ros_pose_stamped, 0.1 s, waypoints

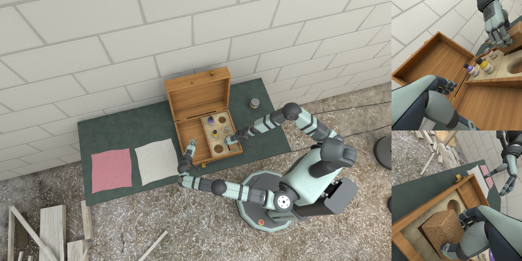R 485 64 928, 8 -22 -97, 49 86 -15, 41, tips 12 12 104, 18 66 105, 4 66 105, -10 66 103. L 617 279 973, 20 -35 -92, -47 79 -40, 81, tips 13 10 103, 18 -89 104, 3 -89 105, -11 -90 102. Base. Camera 276 567 2484, 26 -24 -94, -70 -71 -1
right_pose: {position: {x: 0.4853, y: 0.0639, z: 0.9278}, orientation: {x: 0.247, y: 0.962, z: -0.097, w: 0.069}}
right_gripper: {position: 0.0408}
right_thumb: {thumb_x: 0.0123, thumb_y: 0.0124, thumb_z: 0.1045}
right_index: {index_x: 0.0178, index_y: 0.0658, index_z: 0.1051}
right_middle: {middle_x: 0.0037, middle_y: 0.0660, middle_z: 0.1055}
right_ring: {ring_x: -0.0103, ring_y: 0.0659, ring_z: 0.1026}
left_pose: {position: {x: 0.6174, y: 0.2794, z: 0.9735}, orientation: {x: -0.258, y: 0.944, z: -0.199, w: 0.053}}
left_gripper: {position: 0.0806}
left_thumb: {thumb_x: 0.0126, thumb_y: 0.0103, thumb_z: 0.1033}
left_index: {index_x: 0.0177, index_y: -0.0890, index_z: 0.1043}
left_middle: {middle_x: 0.0034, middle_y: -0.0895, middle_z: 0.1053}
left_ring: {ring_x: -0.0106, ring_y: -0.0901, ring_z: 0.1021}
base: {forward: 0.0000, left: 0.0000, turn_left: 0.000}

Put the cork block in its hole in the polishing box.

right_pose: {position: {x: 0.4858, y: 0.0631, z: 0.9190}, orientation: {x: 0.246, y: 0.962, z: -0.102, w: 0.066}}
right_gripper: {position: 0.0258}
right_thumb: {thumb_x: 0.0125, thumb_y: 0.0323, thumb_z: 0.1005}
right_index: {index_x: 0.0175, index_y: 0.0562, index_z: 0.1035}
right_middle: {middle_x: 0.0040, middle_y: 0.0602, middle_z: 0.1042}
right_ring: {ring_x: -0.0107, ring_y: 0.0624, ring_z: 0.1018}
left_pose: {position: {x: 0.6181, y: 0.2784, z: 0.9735}, orientation: {x: -0.260, y: 0.944, z: -0.197, w: 0.054}}
base: {forward: 0.0002, left: 0.0003, turn_left: 0.000}
